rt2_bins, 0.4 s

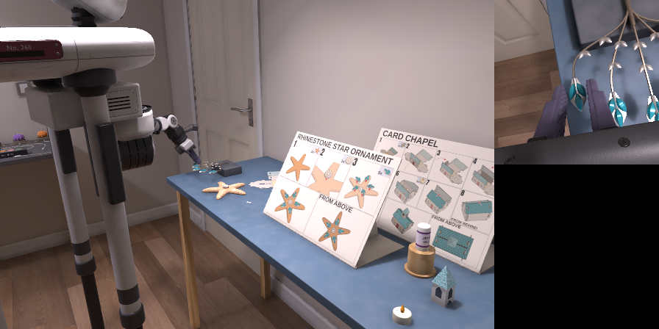R 757 483 59, 52 -9 -85, -18 -98 -1, 24. Base. Camera -177 -952 555, 62 72 -30, 75 -66 -4

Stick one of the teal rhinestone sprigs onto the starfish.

0 126 128 128 128 128 128 254 128 128 128
